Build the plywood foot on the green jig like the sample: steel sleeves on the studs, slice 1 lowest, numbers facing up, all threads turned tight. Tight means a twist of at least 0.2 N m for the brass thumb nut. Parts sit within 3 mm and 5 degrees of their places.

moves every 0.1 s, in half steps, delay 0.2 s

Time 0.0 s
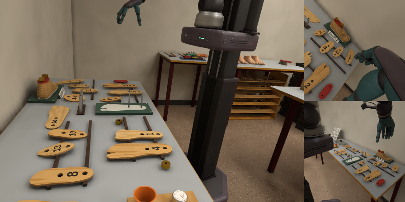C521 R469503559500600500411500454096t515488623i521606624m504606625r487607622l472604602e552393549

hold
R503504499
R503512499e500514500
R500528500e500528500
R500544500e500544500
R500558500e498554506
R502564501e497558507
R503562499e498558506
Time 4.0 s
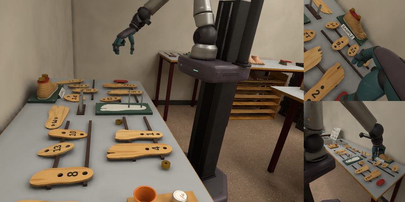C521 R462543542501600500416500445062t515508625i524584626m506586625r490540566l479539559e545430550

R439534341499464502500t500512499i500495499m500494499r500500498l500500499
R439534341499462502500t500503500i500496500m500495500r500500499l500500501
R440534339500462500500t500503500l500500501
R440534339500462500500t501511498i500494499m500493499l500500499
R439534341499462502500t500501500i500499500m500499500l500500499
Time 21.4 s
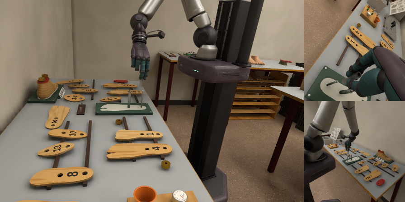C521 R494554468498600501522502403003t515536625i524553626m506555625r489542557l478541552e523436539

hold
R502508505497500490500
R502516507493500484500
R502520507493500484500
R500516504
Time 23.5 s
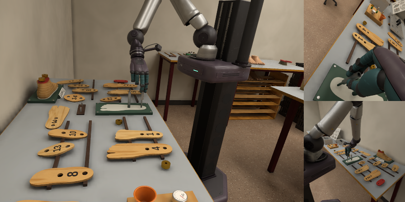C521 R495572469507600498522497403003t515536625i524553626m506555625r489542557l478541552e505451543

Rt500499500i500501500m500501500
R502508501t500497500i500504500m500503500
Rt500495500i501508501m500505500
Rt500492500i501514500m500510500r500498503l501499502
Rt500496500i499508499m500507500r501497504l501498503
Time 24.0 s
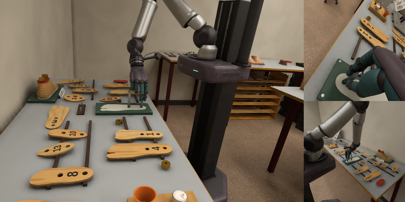C521 R495578469506600498522497403009t515533625i525557627m506558625r489542557l478541552e501456543

Rm500504500r500499507l501499506
Ri499499499r500500505l500499504
Rm500499500l500500503
Rr500500502l500500502
hold
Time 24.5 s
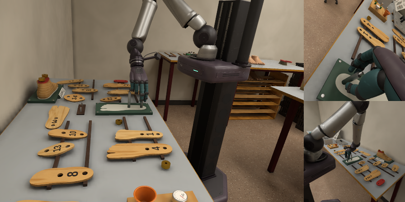C521 R495578469506600498522497403020t515529625i524564626m506564625r490540565l478539559e501456543

hold
R502466501t500489500i500511500m500512500
R501434496t500481500i500519500m500520500
R503406471
R505398438502502501500
R508422398501504503500
R509452366500506504500
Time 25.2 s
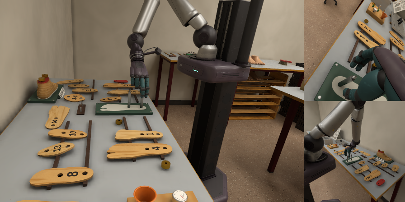C521 R495566465506600498522497403057t515511625i524583626m506583625r490540566l478539560e509447540

R513478346500506504500i500501500
R511494339500508504500
R513514340502508505500
R513534344502508507500
R512560359500508506500
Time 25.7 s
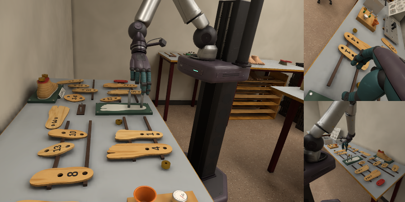C521 R497561440504600500518499402059t515510625i524584626m506584625r490540566l478539560e508445519

R512578376500508506500
R508584407
R506576434
R502552462
R502528484
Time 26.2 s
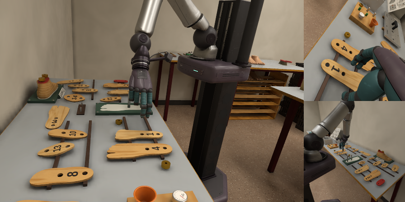C521 R499573413501600501514500401059t515510625i524584626m506584625r490540566l478539560e501456496

hold
R500502500
hold
hold
R501512503
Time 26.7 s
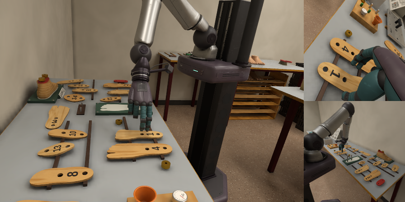C521 R499579410500600500513500401059t515510625i524584626m506584625r490540566l478539560e500460493

R501526503
R502540501500502500500
R500546500t500504500i500495500m500495500
R500542500
R501536503t500504500i500495500m500495500
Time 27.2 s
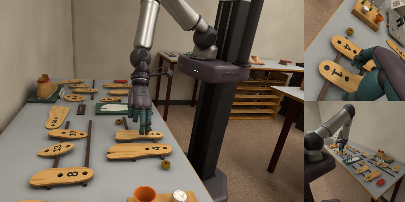C521 R499584410500600500513500401058t515510625i524583626m506583625r490540566l478539560e497464492

R501522503500500500500t500504500i500495500m500495500
Rt500504500i500495500m500495500
Rt500504500i500495500m500495500
Rt500504500i500494500m500495500
Rt500500499i500494500m500499500
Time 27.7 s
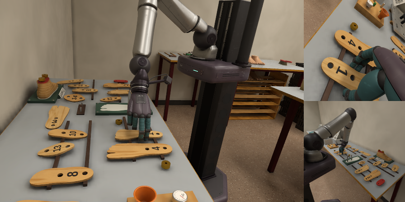C521 R499589410500600501513500401044t515516625i524575626m506575626r490540566l478539560e495468492

Rt500505499i500498499m500498499
Rt501513498i499496499m500496498r500500498l501500498
Rt501520497i499494499m500493498r500500497
Ri499492499m500492498l501500497
Rt501518497i499490498m500491498r500500497
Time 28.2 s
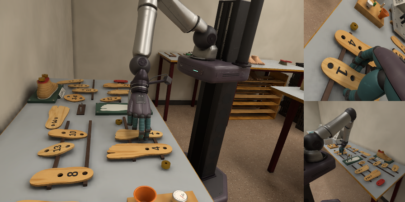C521 R499589410500600501513501401041t515518624i524574626m506574625r490540564l479539558e495468491

Rr500500497l501500497
hold
R499498504r500500497l500500498
Rl500500498
hold
R501498503r500501498l500501498
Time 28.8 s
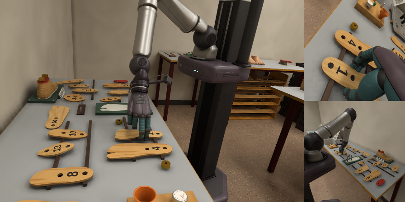C521 R499589410500600501513501401040t515518624i524573625m506573625r490540560l479539554e495468492

hold
R500484504
R499458513502500501500r500501499l500501499
R493426529504500501500
R488402553506498500500e561404530
R480390578510496502500t502518496r499501499l500501499e575392544
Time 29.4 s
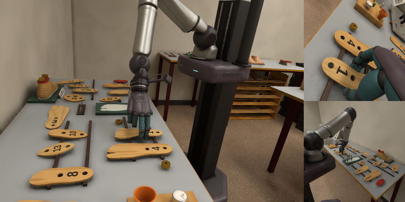C521 R498586411500600501513501401040t515518624i524573625m506573625r490541557l478541552e497463493

R474386595514496503500e585392552
R469396612516496504500e582402560
R466412626518496503500
R463438640518496503500
R461464650518496503500
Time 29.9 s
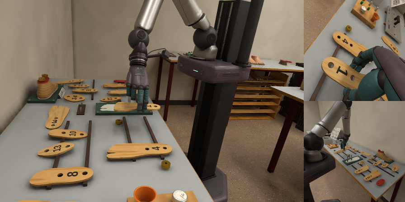C521 R494565427498600508515509401040t515518624i524573625m506573625r490542556l478542551e512443504

R460486652518496503500
R461502650516496502500
R466518626512496502500
R476536596
R485538561
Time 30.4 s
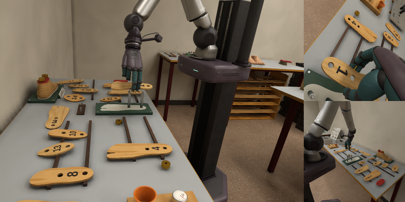C521 R486559456496598520517520404040t515518624i524573625m506573625r490542556l478542551e519437516

R494528532
R497512514502500501500
R500504504
hold
hold
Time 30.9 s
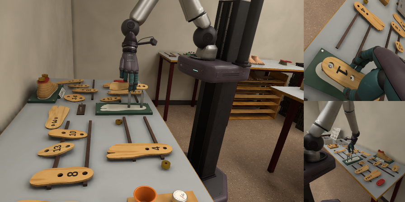C521 R483565466495597522518522404040t515518624i524573625m506573625r490542556l478542551e515439519

hold
hold
R500506496502498501500
R498512493502496501500
R498520493
R499524497
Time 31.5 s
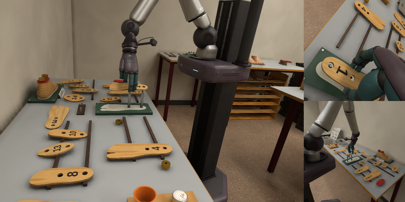C521 R482566466494597523519523405040t515518624i524573625m506573625r490542556l478542551e515439518

R500524500
R500520500
R502512501
R501508503
hold
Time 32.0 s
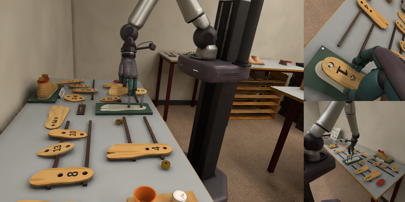C521 R482570465494597523519524405040t515518624i524573625m506573625r490542556l478542551e511442517

R500504506
R500502506496500500500
R499500508492500499500
R501500509483500495500
R501502509474500494500
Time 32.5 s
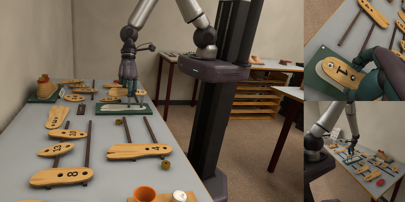C521 R482571466494598521519522404040t515518624i524573625m506573625r490542556l478542551e510443519

R501506509469500492500e467538586
R499508508468500494500
R500508506476500495500
hold
hold
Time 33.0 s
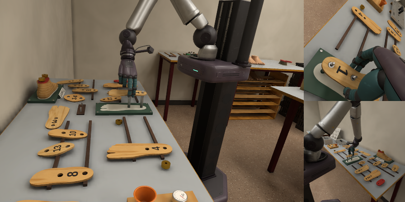C521 R482572466498600504520504402040t515518624i524573625m506574625r490542556l478542551e504449533

hold
hold
R502516501
R502536501
R501556503497500501500
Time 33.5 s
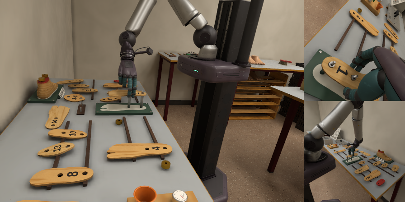C521 R482573466499600501520501402040t515518624i524573625m506574625r490542556l478542551e503451536

R501564503
R501560503
R501548503497502501500t500513498i500493499m499493498r500501500
R502532501t500504500i500497500m500498500
Rt500499500i500501500m500501500r500499500
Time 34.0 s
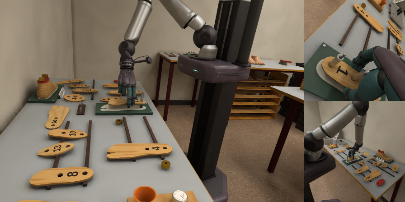C521 R482584466499600500520500402040t515518624i524573625m506574625r490542556l478542551e496460538

Rt500497500i500503500m500503500r500499500
Rt500495500i500505500m500505500
Rt500494500i500507500m500507500r500499504l501498504
Rt500497500i500505500m500505500l500499503
Rm500502500r500499507l501498506
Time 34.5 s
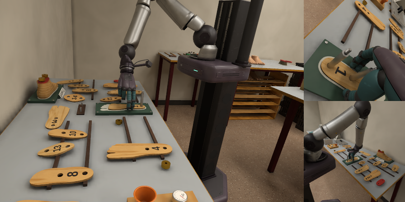C521 R482587466499600499519499402051t515513624i524579626m506579626r490541557l478541551e495463539

Rt500501500
Rr500500504l500500503
Rl500500502
Rr500500502l500500502
hold
hold
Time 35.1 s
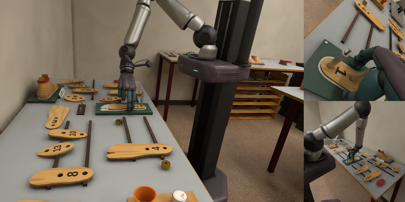C521 R482587466499600499519499402054t515512624i524581626m506581626r490540565l478539559e495463539

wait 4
R502466501t500492500i500508500m500508500
R502430501
R502388507
R500368522e594396496
R491378561500498500500e597408514
R484406601e590432533
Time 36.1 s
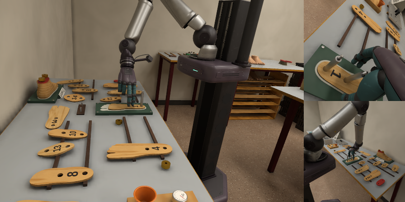C521 R482575467498600499519499402069t515505624i524589626m506589626r490540566l478539559e504451539

R477446637501496498500
R472474659501496498500
R471490667501494498500
R473496670
R473498670501494498500
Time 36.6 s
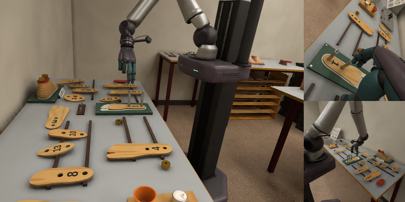C521 R478561489498600499521499402069t515505624i524589626m506589626r490540566l478539559e518443548

R473502670
R473516668503494499500
R475536662
R477562648503496499500
R480580629501496498500
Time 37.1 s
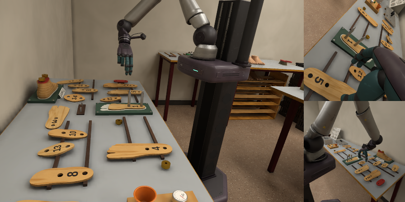C521 R471561522499600499525499403069t515505624i524589626m506589626r490540566l478539559e520447561

R484586601
R491580574
R496554543
hold
R500510506502500501500
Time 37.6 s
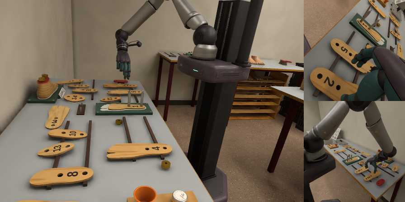C521 R468577545500600499527499404069t515505624i524589626m506589626r490540566l478539559e515460571

R502502501
hold
hold
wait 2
R503498497
hold
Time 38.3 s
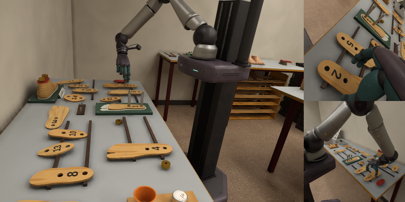C521 R467579547500600500527500404069t515505624i524589626m506589626r490540566l478539559e514461572

hold
R501498498
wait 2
R503512499
R503526499502500501500
R503540499
R500546500t500506500i500496500m500495500
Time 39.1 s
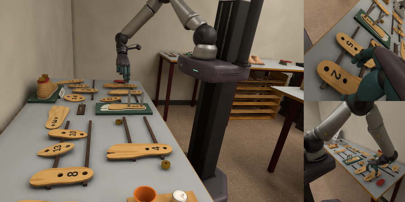C521 R467580546500600500527500404069t515505624i524589626m506589626r490540566l478539559e513462572

R500544500
R500536500t500506500m500495500
Rt500505500i500496500m500495500
R503510499t500504500i500496500m500495500
Rt500504500i500496500m500495500
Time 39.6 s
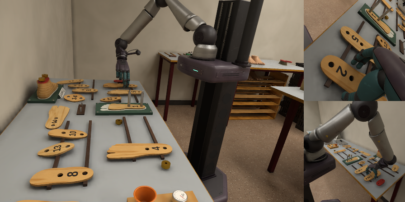C521 R467588546500600501527501404059t515510624i524585626m506584626r490540566l478539559e510468573

Rt500504500i500495500m500494500
Rt500499500i500495500m500499500
Ri500495500
Rt500505500i499499500m500497499
Rt501513499i499497499m500494498r500500498l501500498
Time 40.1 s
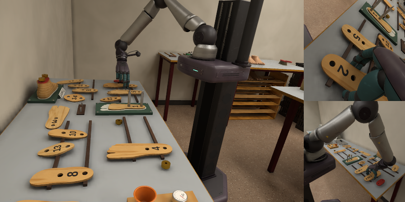C521 R467589546500600501527501404052t515512624i524579626m506579626r490540566l478539559e510468573

R504484495t501520498i499495499m500491498r500500497
R504460489t501519497i499493499l501501497
R506430472502500501500i500491499m500490498r500500497e519442467
R511406451504500500500r500500497l501500498e528420449
R516392425508500501500l500500498
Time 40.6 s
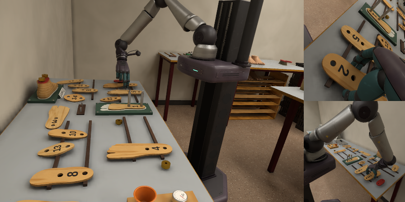C521 R467586545500600501527501404049t515515624i523579625m507579626r490540563l479540556e512464572

R520388405510500502500r500500497l500500498
R525396387512500502500
R528412373512500502500r500501497l500501498
R530434362512500502500
R532458352512500502500
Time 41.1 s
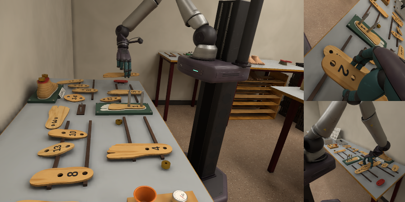C521 R470565529499600507527507404049t515514624i524579625m507579626r490540559l479540554e520446557

R534478348511502504500r500501498l500501498
R532492345511502504500
R533496343511502504500
R533498343510500502500
R534502348509500504500
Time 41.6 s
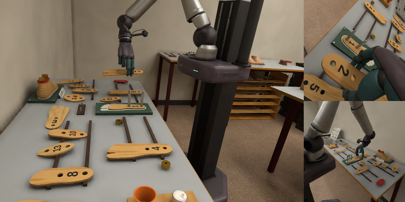C521 R476559500497599516526516405049t515514624i524579625m507579626r490542556l478542551e521438540

R533508354507500503500
R529520376506500502500
R521534407504500501500
R514538443
R506528472
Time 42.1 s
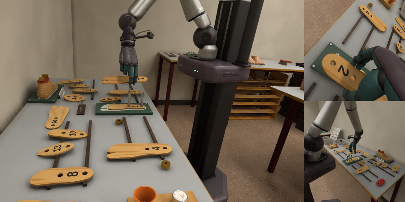C521 R482561470495597522526523406049t515514624i524579625m507579626r490542556l478542551e516439524

hold
hold
hold
hold
hold
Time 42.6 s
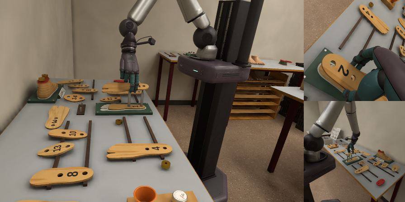C521 R483565466495597523525523406049t515514624i524579625m507579626r490542556l478542551e513441522

R501498503
R500498504
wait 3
R499506497500500506500
R500514496499498513500
R500522496
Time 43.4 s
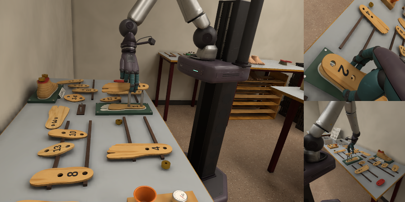C521 R483565466495597522525523406049t515514624i524579625m507579626r490542556l478542551e513441522

R501526498
R500524500
R502518501
R502512501
R501508503
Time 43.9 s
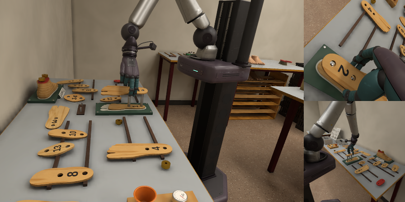C521 R482570465490597522525524406049t515514624i524579625m507579626r490542556l478542551e510443521

R500504504
R500502506
R500502506497500501500
R502502507492500499500
R501502509483500495500t502518497i499492499m499489497r500501500
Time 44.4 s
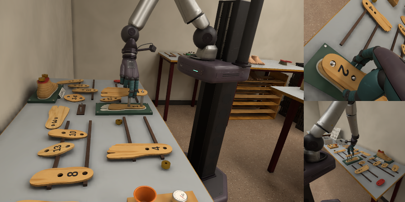C521 R482571466490597522525524406049t515514624i524579625m507579626r490542556l478542551e510443521

R499502508474500494500
R499506508469502492500
R499508508468502494500
hold
R500504504486500497500
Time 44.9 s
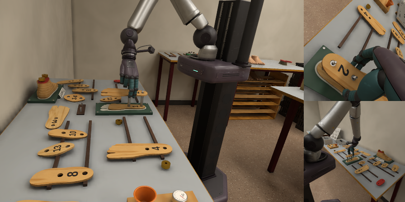C521 R482572466493600507525508404049t516515624i524579625m506579625r490543556l478542551e505450535

hold
R502500501498500499500
hold
hold
R502518501
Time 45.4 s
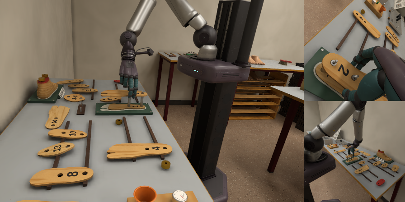C521 R482573466495600501525502403049t516515624i524579625m506579625r490543556l478542551e503453540

R502538501498498499500
R501556503t500517497
R499564502
R499558502497498501500
R501548503t500513498i500493499m500492498
